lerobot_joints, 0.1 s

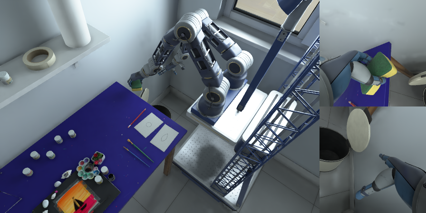R joints 4 63 -2 110 -61 -31 13, 669 -105 607, -5 -5 -100, 71 70 -8, 81, tips 13 -11 103, 22 120 82, 4 129 86, -15 122 82. L joints 13 29 1 129 48 -24 -22, 661 281 825, 9 3 -100, -74 -66 -9, 45, tips 13 -8 105, 17 -66 106, 3 -65 105, -11 -62 102. Torso joints 445. Camera 2 882 1796, 36 -47 -81, -77 -64 3
{"right_j1.pos": 3.9, "right_j2.pos": 62.9, "right_j3.pos": -2.5, "right_j4.pos": 110.1, "right_j5.pos": -60.8, "right_j6.pos": -30.6, "right_j7.pos": 13.1, "right_grip.pos": 100, "right_thumb_x.pos": 12.7, "right_thumb_y.pos": -10.7, "right_thumb_z.pos": 103.1, "right_index_x.pos": 22.4, "right_index_y.pos": 120.5, "right_index_z.pos": 81.8, "right_middle_x.pos": 3.7, "right_middle_y.pos": 128.8, "right_middle_z.pos": 85.6, "right_ring_x.pos": -14.9, "right_ring_y.pos": 121.7, "right_ring_z.pos": 81.9, "left_j1.pos": 13.2, "left_j2.pos": 28.6, "left_j3.pos": 0.7, "left_j4.pos": 128.5, "left_j5.pos": 48.1, "left_j6.pos": -24.0, "left_j7.pos": -22.4, "left_grip.pos": 56, "left_thumb_x.pos": 13.4, "left_thumb_y.pos": -8.1, "left_thumb_z.pos": 105.0, "left_index_x.pos": 17.4, "left_index_y.pos": -66.0, "left_index_z.pos": 105.7, "left_middle_x.pos": 3.3, "left_middle_y.pos": -65.1, "left_middle_z.pos": 105.3, "left_ring_x.pos": -11.1, "left_ring_y.pos": -62.2, "left_ring_z.pos": 102.4, "t1.pos": 444.8}

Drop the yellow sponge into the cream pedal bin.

{"right_j1.pos": 4.0, "right_j2.pos": 62.8, "right_j3.pos": -2.5, "right_j4.pos": 110.2, "right_j5.pos": -60.8, "right_j6.pos": -30.6, "right_j7.pos": 13.1, "right_grip.pos": 100, "right_thumb_x.pos": 12.5, "right_thumb_y.pos": -10.3, "right_thumb_z.pos": 103.3, "right_index_x.pos": 22.6, "right_index_y.pos": 122.3, "right_index_z.pos": 78.7, "right_middle_x.pos": 3.7, "right_middle_y.pos": 129.7, "right_middle_z.pos": 84.8, "right_ring_x.pos": -14.9, "right_ring_y.pos": 121.9, "right_ring_z.pos": 81.7, "left_j1.pos": 10.2, "left_j2.pos": 26.9, "left_j3.pos": 4.0, "left_j4.pos": 134.6, "left_j5.pos": 48.3, "left_j6.pos": -27.8, "left_j7.pos": -20.5, "left_grip.pos": 37, "left_thumb_x.pos": 13.2, "left_thumb_y.pos": -15.3, "left_thumb_z.pos": 104.9, "left_index_x.pos": 17.4, "left_index_y.pos": -63.4, "left_index_z.pos": 105.4, "left_middle_x.pos": 3.4, "left_middle_y.pos": -63.6, "left_middle_z.pos": 104.9, "left_ring_x.pos": -10.9, "left_ring_y.pos": -58.9, "left_ring_z.pos": 101.8, "t1.pos": 444.6}
